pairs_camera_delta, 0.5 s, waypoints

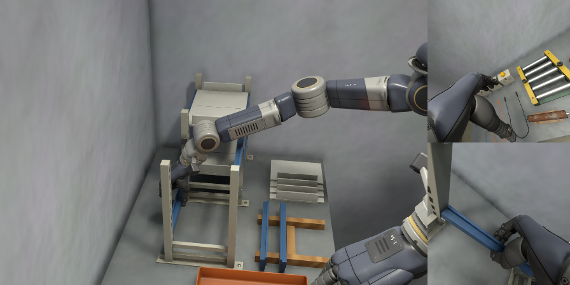R -107 175 1419, 13 86 50, -99 7 14, 13, tips 15 30 124, 24 59 125, 6 58 125, -10 43 56, -22 42 50. L 181 216 631, -1 86 51, 100 -1 3, 96, tips 15 12 123, 21 -106 124, 4 -106 125, -13 -107 122, -28 -104 102. Base. Camera 1812, 1 -86 -51

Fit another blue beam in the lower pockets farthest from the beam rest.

R: position x=+0 y=+3 z=+2 rotation rx=+0.2 ry=-0.3 rz=+0.5 grip=-13 thumb thumb_x=-1 thumb_y=+17 thumb_z=-6 index index_x=-2 index_y=-8 index_z=-2 middle middle_x=+0 middle_y=-11 middle_z=-5 ring ring_x=+0 ring_y=+0 ring_z=+0 little little_x=+1 little_y=+0 little_z=+0 | L: position x=+0 y=+0 z=+0 rotation rx=+0.0 ry=+0.0 rz=+0.1 | base forward=+0 left=+0 turn_left=+0.0
